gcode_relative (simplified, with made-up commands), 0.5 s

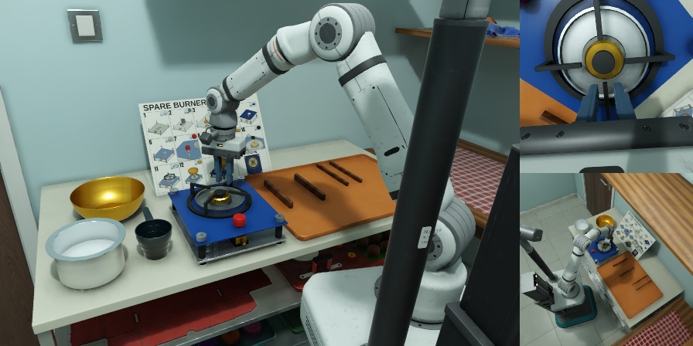R 502 339 121, -2 0 -100, 50 86 -1, 20. Base. Camera -451 436 585, 89 -18 -42, -19 -98 3

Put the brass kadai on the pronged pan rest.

G91 G1 X-2.2 Y97.6 Z23.5 A6.1 B-3.9 C-3.2 S25.5
